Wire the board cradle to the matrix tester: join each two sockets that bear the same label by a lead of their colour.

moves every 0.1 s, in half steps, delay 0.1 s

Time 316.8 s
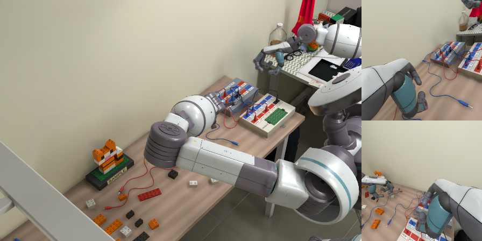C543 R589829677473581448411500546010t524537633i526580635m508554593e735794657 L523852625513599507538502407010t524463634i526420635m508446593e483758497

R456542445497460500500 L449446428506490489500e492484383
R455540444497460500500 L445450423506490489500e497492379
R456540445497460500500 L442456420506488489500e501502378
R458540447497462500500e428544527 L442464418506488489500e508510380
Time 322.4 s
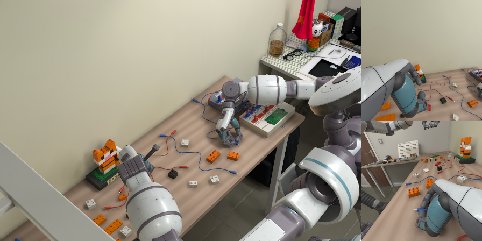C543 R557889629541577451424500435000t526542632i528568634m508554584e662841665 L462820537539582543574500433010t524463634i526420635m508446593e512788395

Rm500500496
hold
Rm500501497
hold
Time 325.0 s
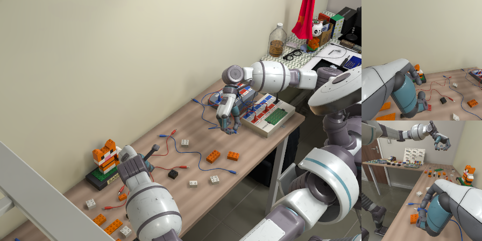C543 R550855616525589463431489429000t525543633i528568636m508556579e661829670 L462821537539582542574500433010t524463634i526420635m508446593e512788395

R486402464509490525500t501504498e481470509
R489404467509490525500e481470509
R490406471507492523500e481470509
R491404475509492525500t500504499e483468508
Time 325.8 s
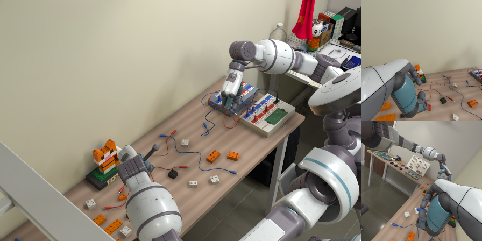C543 R545815607494597478448478418000t525543633i528568636m508556579e655815673 L462821537539582542574500433010t524463634i526420635m508446593e512788395

R526472568508490527500
R532494587510490526500
R534504598510490526500e576506501
R534510601509492525500e579504499
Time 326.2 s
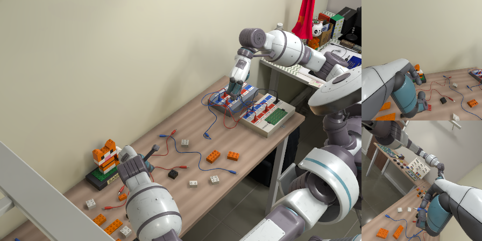C543 R550809622475596485459475412000t525543633i528568636m508556579e669816674 L462820538539582543574500433010t524463634i526420635m508446593e512788395

R533510599510492523500t501504498
R532512598511492525500
R530516599511490525500t501505498
R527520602511490525500t501506497i501494496
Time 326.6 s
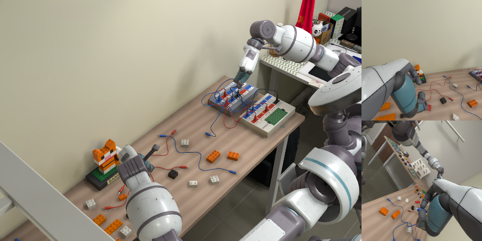C543 R557811643459590489469475408000t526543633i528568636m508556579e683819672 L462821537539582543574500433010t524463634i526420635m508446593e512788395

R523522600511492525500t501507497i501493496e543508491
R516530599511492525500t501508496i501492495e537510491
R512538597511492525500t501509496i501491495e526516490
R506550594510492523500t501508497i502492496e515524489
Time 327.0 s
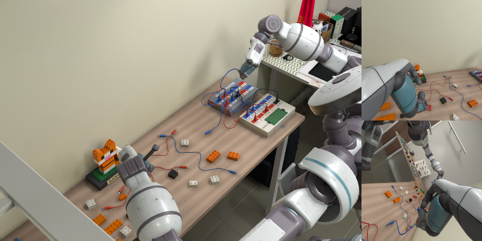C543 R561816664443582492480477405000t526543633i527568635m508556579e691822670 L462820537539582543574500433010t524463634i526420635m508446593e512788395

R504558591510492523500t501509496i502491495
R500564586511492525500
R496570582511492525500
R492572577511492525500
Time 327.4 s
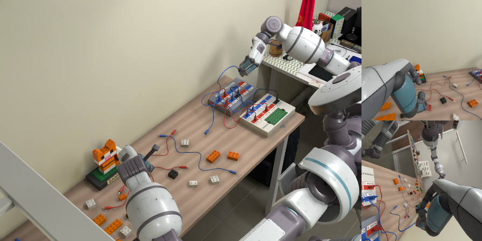C543 R561827684429570494490481402000t526543633i528568636m508556579e691829668 L462821538539582543574500433010t524463634i526420635m508446593e512788395

R489576574511492525500e479534492
R486576571513492523500e474532491
R487576566512494522500e468532491
R484578557510494520500e465532491
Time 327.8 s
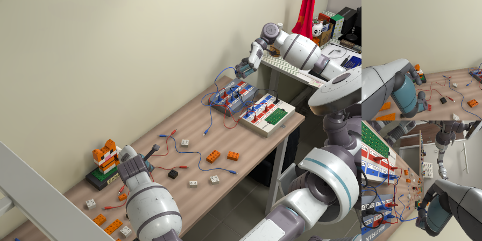C543 R559842699418557494500488401000t526543633i528568636m508556579e685836666 L462820538539582543574500433010t524463634i526420635m508446593e512788395

R486580550508494517500
R488576535506496513500
R492572521
R494562508504500502500
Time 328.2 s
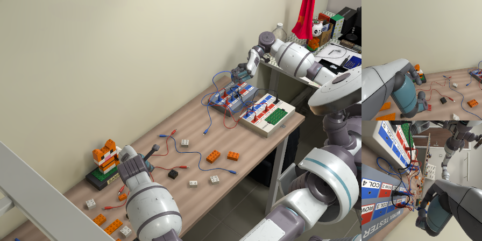C543 R557858709412547492505493400000t526543633i528568636m508556579e679843664 L462821538539582542574500433010t524463634i526420635m508446593e512788395

R499550501
R499538499e502508496
R499526499t499510496
R500514500
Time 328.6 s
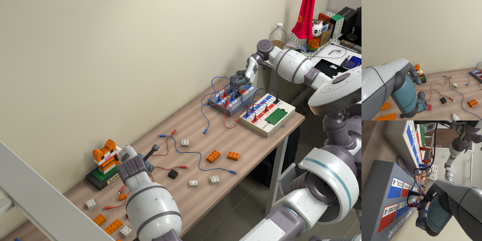C543 R556868709412547493505494400000t526543633i528568636m508556579e678845663 L462821537539582542574500433010t524463634i526420635m508446593e512788395

R500508500
hold
hold
hold
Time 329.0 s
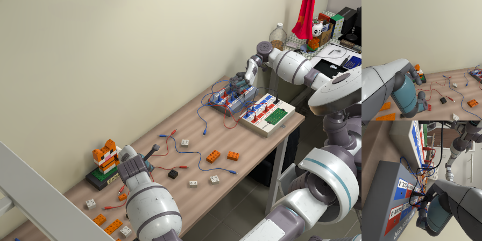C543 R556870709412547493505494400000t525544633i528568636m508556579e678846662 L462821537539582542574500433010t524463634i526420635m508446593e512788395

hold
hold
R497504503500502503500
R494508505
R494512505500500503500
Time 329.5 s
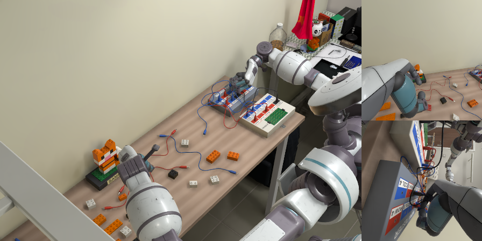C543 R556870710411546494504494400000t525544633i528568636m508556579e677846662 L462821537539582542574500433010t524463634i526420635m508446593e512788395

R496512504
R499512501
R500510500
R500506500t500507497i501492496
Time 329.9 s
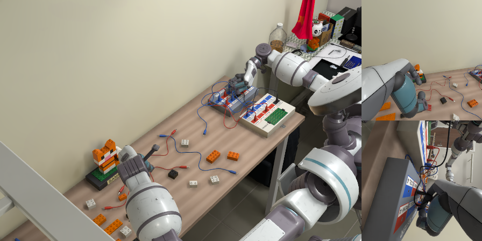C543 R555873710411545493505494400000t525544633i528568636m508556579e676847662 L462821538539582542574500433010t524463634i526420635m508446593e512788395

Rt500504498i501494497
hold
Rt500506498
Rt500507497i501492496
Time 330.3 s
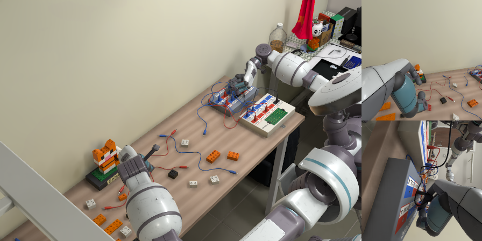C543 R555873710411545493505494400000t525543633i528568636m508556579e676847662 L462821537539582543574500433010t524463634i526420635m508446593e512788395

R501502501
R504502502
R506502500t500506497i501493496
R507502499
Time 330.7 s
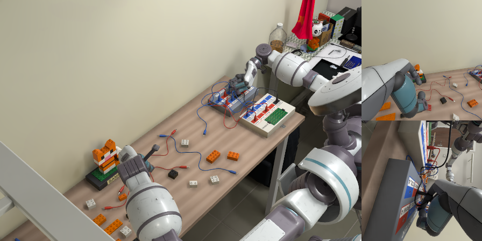C543 R555873710411545493504494400000t524543633i527568636m509556579e676847662 L462821537539582543574500433010t524463634i526420635m508446593e512788395

R506502500t501507497i502492496
R506502500
hold
hold
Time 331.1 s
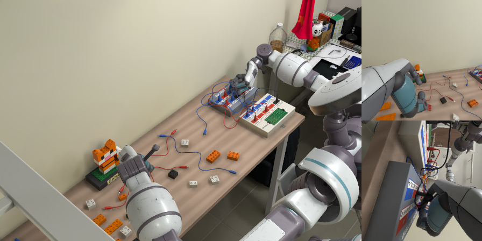C543 R556873710411545493504494400000t524543633i528568637m509556579e677847662 L462821537539582543574500433010t524463634i526420635m508446593e512788395

hold
hold
hold
hold
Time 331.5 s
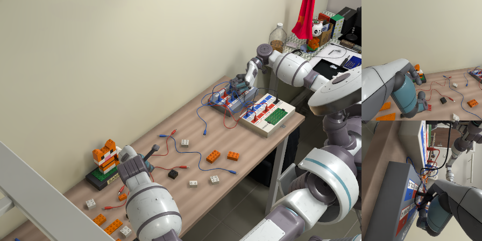C543 R556873710411545493504494400000t524543633i528568637m509556579e677847662 L462821537539582543574500433010t524463634i526420635m508446593e512788395

hold
hold
hold
hold
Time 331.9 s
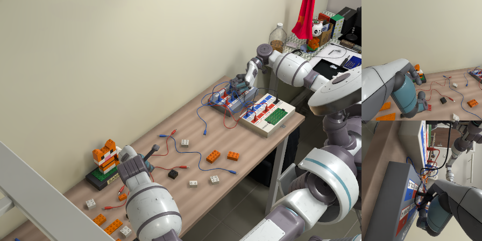C543 R556873710411545493504494400000t524543633i528568637m509556579e677847662 L462821537539582543574500433010t524463634i526420635m508446593e512788395

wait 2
Rt501508496i501491495
Rt502513494i502487492m500499501
R501504501t502516492i503484490
R503508503
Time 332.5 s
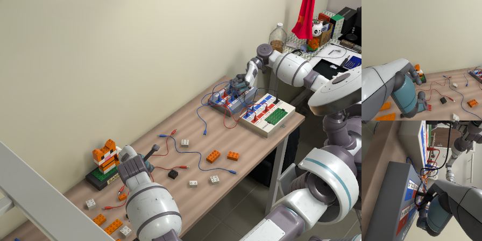C543 R556873710411545493504494400000t524544633i529568637m509556579e677847662 L462821537539582543574500433010t524463634i526420635m508446593e512788395

R503510503t502516492m500500499
R501510501m500501499
hold
hold
